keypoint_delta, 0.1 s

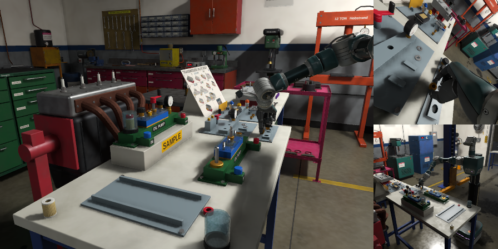R 332 363 1148, 2 100 1, 41 -2 91, 10, tips 15 28 125, 15 63 126, 6 44 74, -10 40 66, -21 39 60. Base. Camera 392, 0 28 96, 100 1 0

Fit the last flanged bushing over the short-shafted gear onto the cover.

R500500500504500509496501491t501506499i501495498m500500497r500500497l501500497
